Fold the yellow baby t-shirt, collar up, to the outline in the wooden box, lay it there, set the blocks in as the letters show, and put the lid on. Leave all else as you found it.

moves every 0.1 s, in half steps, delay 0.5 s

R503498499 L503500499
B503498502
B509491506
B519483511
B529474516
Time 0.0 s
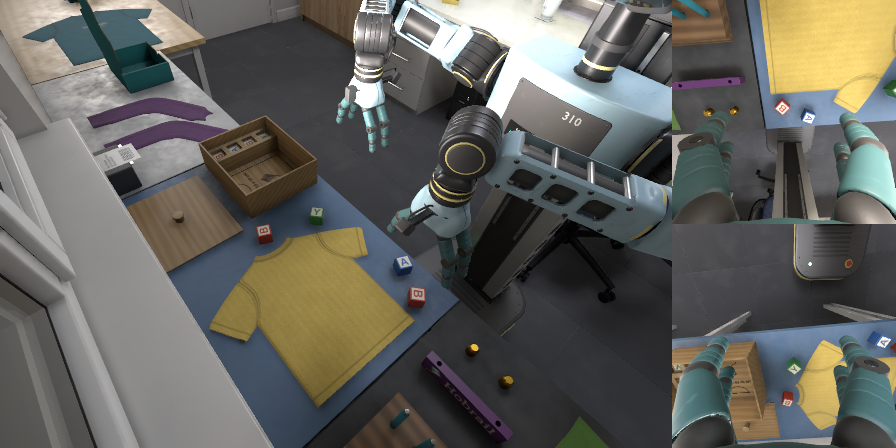C551 R520628424500600500557500418112t519434631i519566631m481566631r481434631e536586497 L542621333500600500443500582112t519566631i519434631m481434631r481566631e614578308

B537468521
B543462525
L501498503 B547459527
R504498502 B549458528
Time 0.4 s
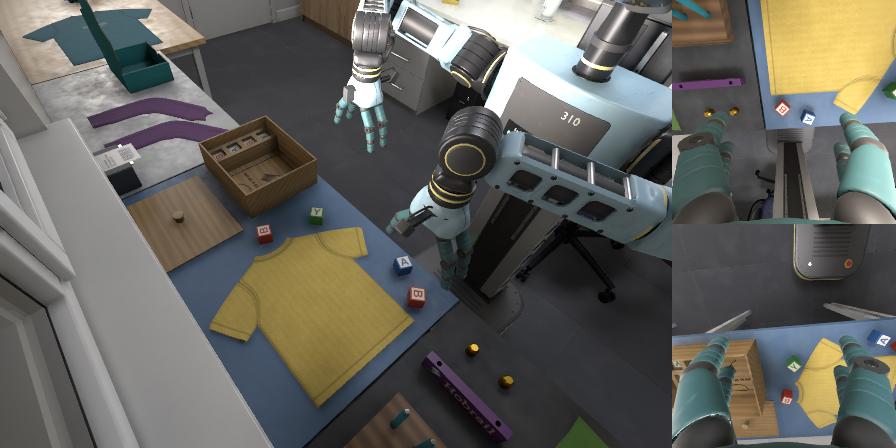C551 R516627422500600500558500419112t519434631i519566631m481566631r481434631e530585496 L540621332500600500441500581112t519566631i519434631m481434631r481566631e611578309

B548458528
B546460527
B542463524
B536468520
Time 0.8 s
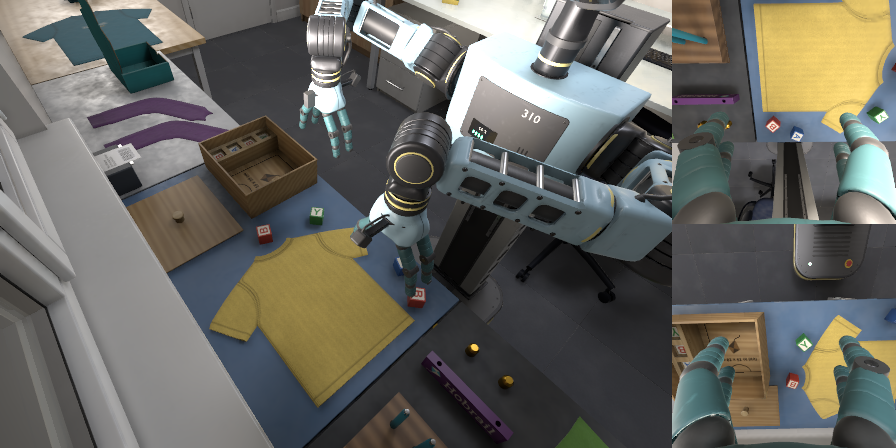C551 R491628416500600500564500423112t519434631i519566631m481566631r481434631e501585490 L521622328500600500436500577112t519566631i519434631m481434631r481566631e595578309

B528475516
B519483512
B509492506
hold
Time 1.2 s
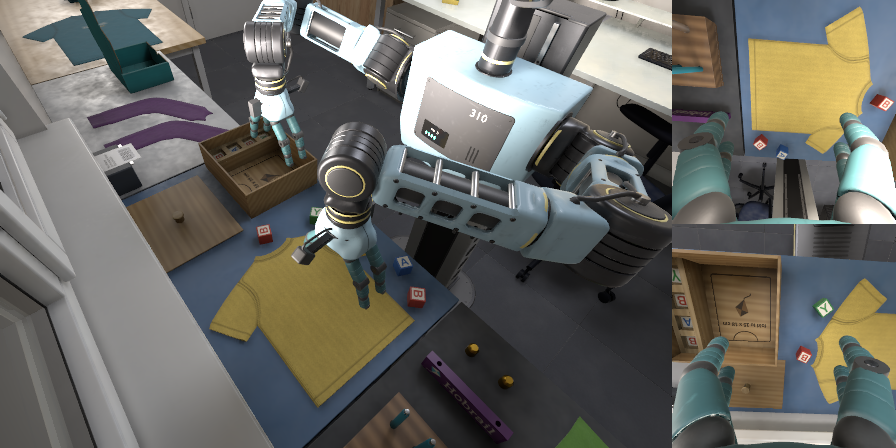C551 R468628408500600500569500428112t519434631i519566631m481566631r481434631e477585484 L505621322500600500430500572112t519566631i519434631m481434631r481566631e582578309

hold
hold
hold
hold
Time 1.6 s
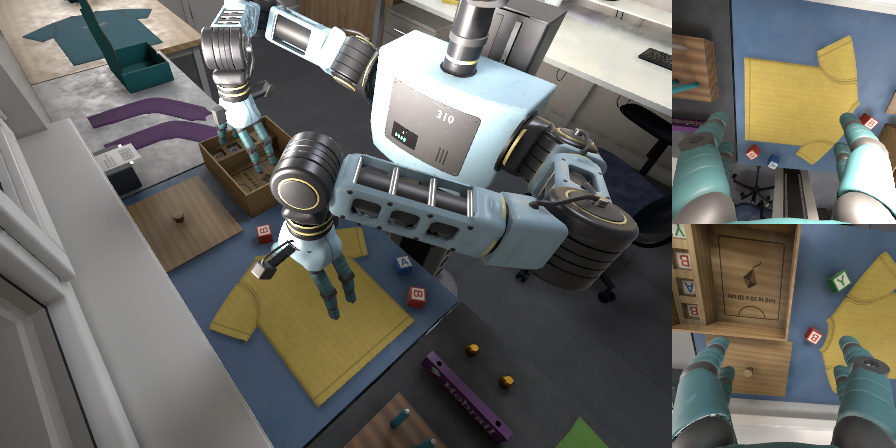C551 R454628402501600500572500431112t519434631i519566631m481566631r481434631e456585477 L494622318500600500427500569112t519566631i519434631m481434631r481566631e570578308

hold
hold
R507498493500496500500t500502500i500498500m500498500r500502500 L506498499500506500500t500498500i500502500m500502500r500497500
R508500484500492500500t500512500i500488500m500488500r500512500 L505500496500510500500t500488500i500512500m500512500r500488500
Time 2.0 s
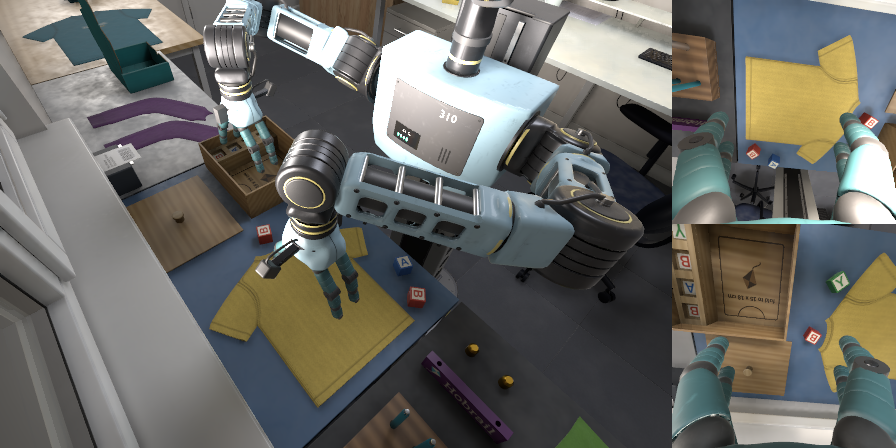C551 R455628402500600500572500431112t519434631i519566631m481566631r481434631e456586477 L495621318500600500427500569112t519566631i519434631m481434631r481566631e570578308

R509502475500486500500 L506500494500516500500t500488500i500512500m500512500r500488500
R509502470500484500500t500511500i500489500m500489500r500511500 L507502493500518500500t500489500i500511500m500511500r500489500
R510502466499482502500t500511499i500490499m500490499r500510499 L508502491500522500500t500489500i500511500m500511500r500489500
R512504462499480502500t500511500i500489500m500489500r500511500 L509502489500524500500t500489500i500511500m500511500r500489500
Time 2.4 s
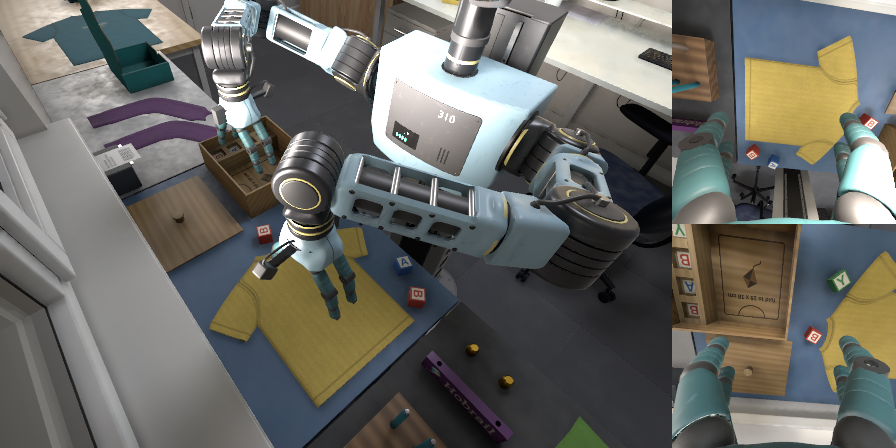C551 R455628402500600500573500431112t519435631i519565631m481565631r481435631e456585477 L495621318500600500428500569112t519566631i519434631m481434631r481566631e570578308

R512506458499476502500t500511500i500489500m500489500r500511500 L509504489500528500500t500489500i500511500m500511500r500489500
R513506454500474500500t500512500i500488500m500488500r500512500 L510506487500530500500t500489500i500511500m500511500r500489500
R513508449500474500500t500512500i500489500m500489500r500511500 L508508486500534500500t500489500i500511500m500511500r500489500
R512510446500472500500t500512500i500489500m500489500r500511500 L508510486502536501500t500489500i500511500m500511500r500489500
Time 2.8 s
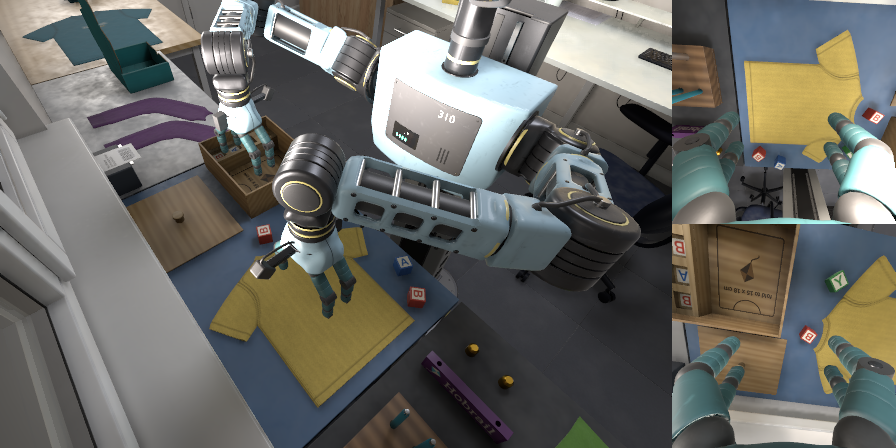C551 R456628397500600500578500438087t519449631i519552631m481552631r481448631e455583473 L495622317501600500435500576087t519551631i519448631m481448631r481552631e570579308

R513512445497470501500t500507500i500488500m500488500r500512500 L508512486502538501500t500488500i500512500m500512500r500488500
R513514442497468501500t500505500i500494500m500494500r500506500 L510516485499538502500t500495500i500512500m500512500r500488500
R511516441497466501500t500504500i500495500m500495500r500505500 L509518482499540502500t500494500i500505500m500505500r500495500
R510518438500464500500t500504499i500495499m500495499r500505499 L509522482500542500500i500506499m500506499r500494499
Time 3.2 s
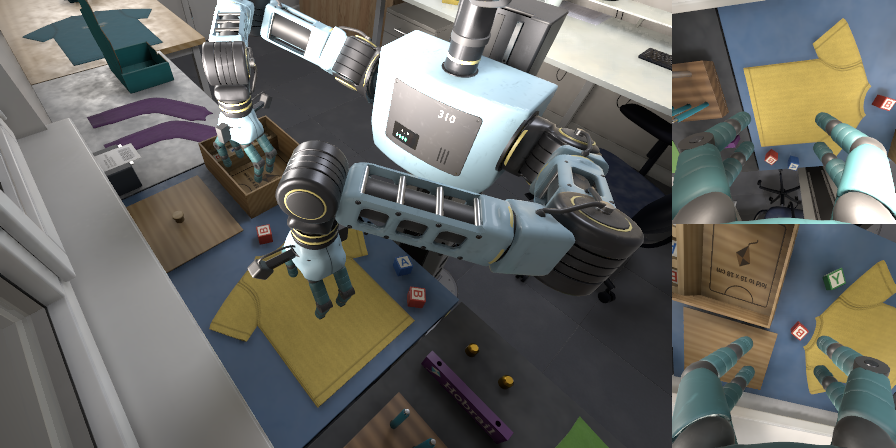C551 R457629391500600501586500448062t519462631i519540631m481540631r481460631e453580468 L496623315501600500447500585063t519539631i519459632m481459632r481541631e571579307

R509520437500462500500t500509498i500486497m500486497r500514497e499490433 L507524481500544500500t500493499i500509498m500509498r500491498
R509522437500462500500t500504499i500494499m500494499r500506499e501492434 L507528481500546500500t500498499i500502499m500502499r500498499
R506522438497462501500t500498500i500501500m500501500r500499500 L508530479500546500500i500501500m500501500r500499500
R506524438497462501500t500495501i500505501m500505501r500495501 L508532479500546500500r500502501
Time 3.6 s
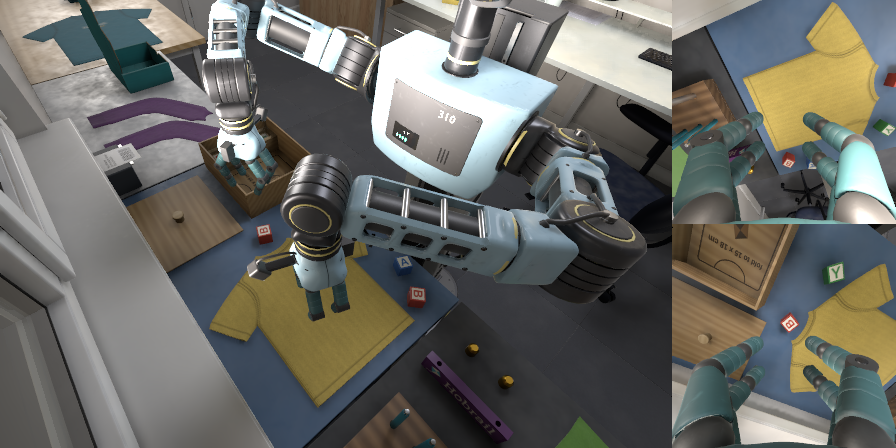C551 R459632380500600500594500467041t519472631i519530632m481530632r481470632e451577456 L498625312500600500470500596038t519527632i519473632m481473632r481527632e573582305

R504524437497462501500 L507536481500548500500
R503526438499462502500t500499501 L506540480500548500500
R503528438499460502500 L504542479500548500500
R503530438497460501500 L506544480500546500500
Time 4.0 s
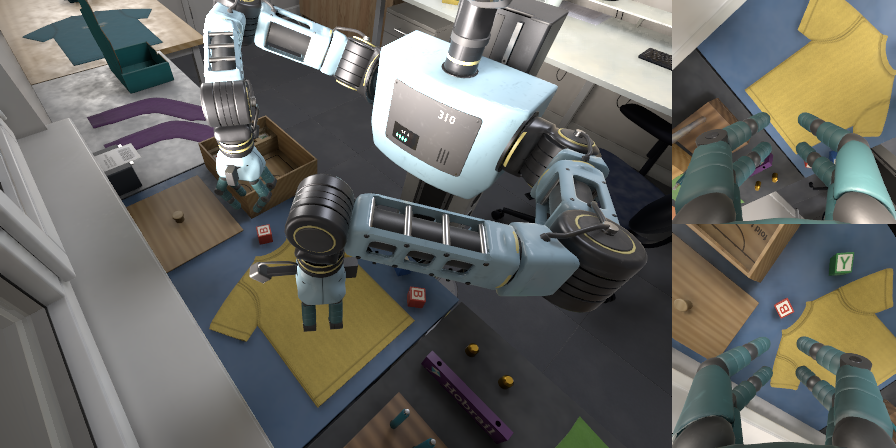C551 R460636369500600501599500488028t519477630i519522630m481522630r481478630e451576444 L498630309500600500497500600029t519523631i519477631m481477631r481523630e574585304

R504534441497462501500 L504544479499546502500
R503536443497462501500 L506544480499546502500
R499538445499464502500 L506544480500546500500
R496538446499464502500 L503546480500544500500
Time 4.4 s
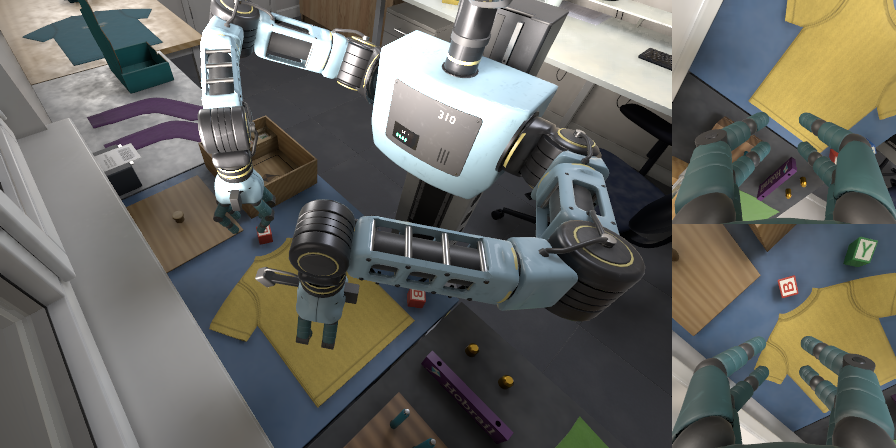C551 R460641358500600501599500511035t519474631i519525631m481525631r481475631e452577433 L499637305501600500525500597030t519523631i519477631m481477631r481524631e575588303

R494540449499466502500 L503546480500544500500
R493542451498466499500 L502544482500542500500
R491542454498468499500 L503542483500538500500
R489542458497470501500 L502542485500534500500
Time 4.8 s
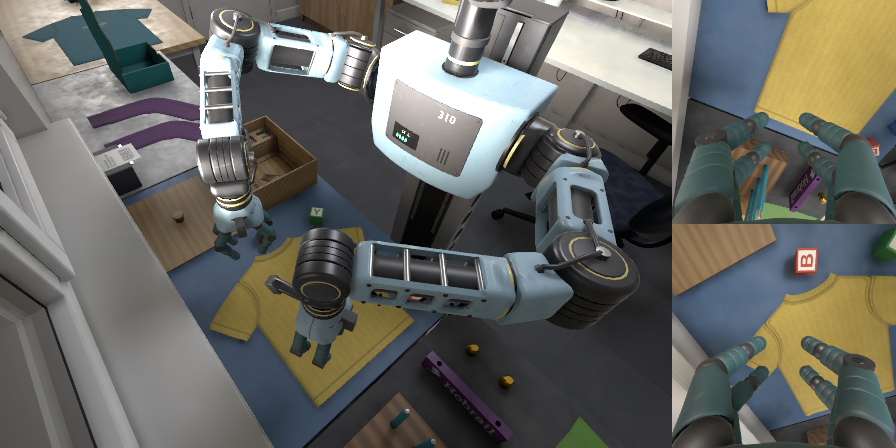C551 R461646349500600500595500531035t519474631i519525631m481525631r481475631e453580426 L499643302500600500547500588030t519523631i519477631m481477631r481524631e576591302

R486542463499472502500 L502546485
R483542466499476502500 L501548484499512502500
R481544467 L501554487
R480546468 L500554488
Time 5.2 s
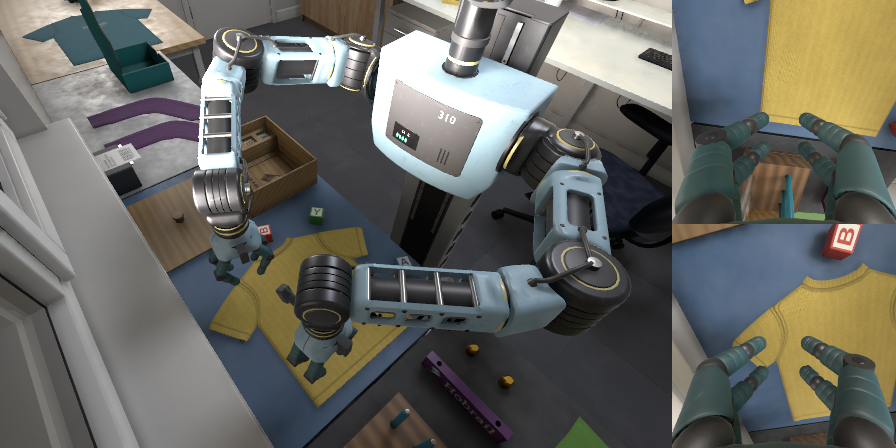C551 R459654339501600500586499552035t519474631i519526631m481525631r481475631e457586414 L500652298501600500570499571030t519523631i519477631m481477631r481524631e576596302

R480546471 L499552490
R481546474 L499548490
R480542478 L500544493
R483536482 L500536493
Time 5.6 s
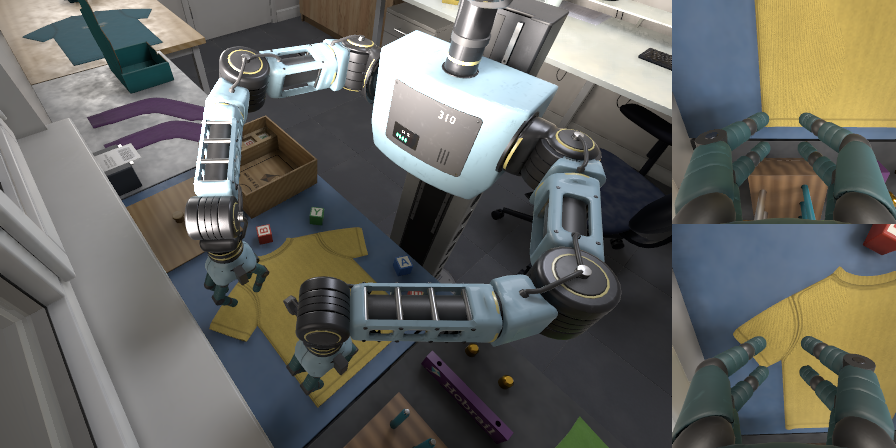C551 R457661332501600500577499564035t519474631i519526631m481525631r481474631e460592407 L500661295500600500577500564030t519523631i519477631m481477631r481524631e576600302

R490524489 L500524496
hold
hold
R501498503
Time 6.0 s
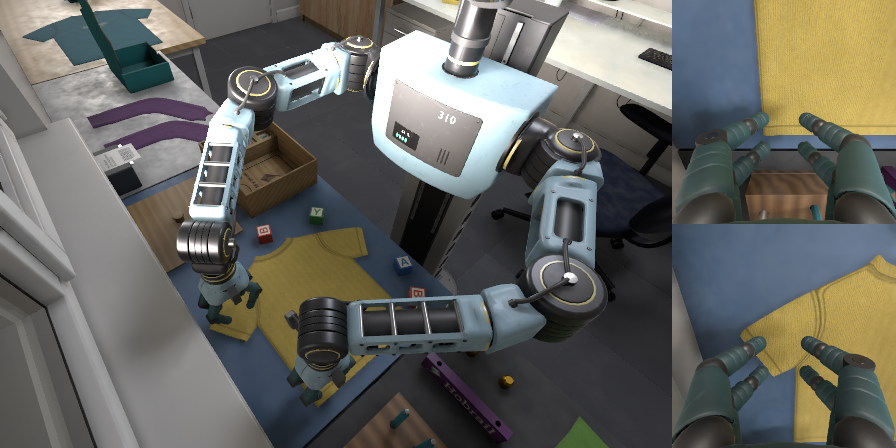C551 R453668327501600500577499564035t519474631i519526631m481526631r481474631e463597403 L499669293500600500577500564030t519523631i519477631m481477631r481524631e575603302

hold
hold
hold
hold
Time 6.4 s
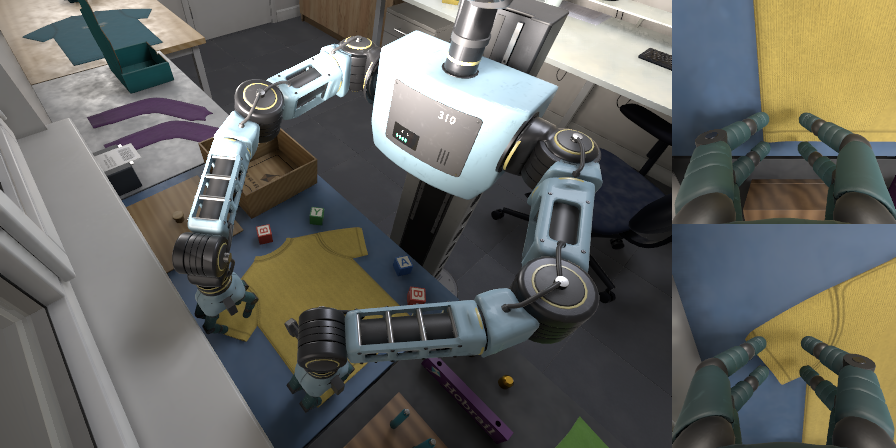C551 R452673325500600500577500564035t519474631i519526631m481526631r481474631e467601399 L499673292500600500577500564030t519523631i519477631m481477631r481524631e574605302

R502496504 L502496504
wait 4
R502500504 L501500503
R501504506 L501502503
R500506504 L501506503
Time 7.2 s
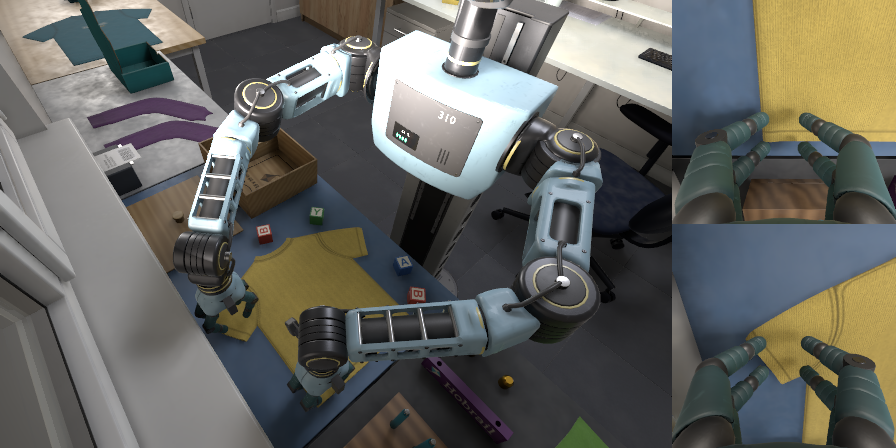C551 R452672325500600500577500564035t519474631i519526631m481526631r481474631e466601399 L499672292500600500577500564030t519523631i519477631m481477631r481524631e575605302

R500508504 L501508503
R501510503 L501510503
R502512504 L501512503
R502512504 L501512503
R500512504 L501512503
R500512504 L499512502
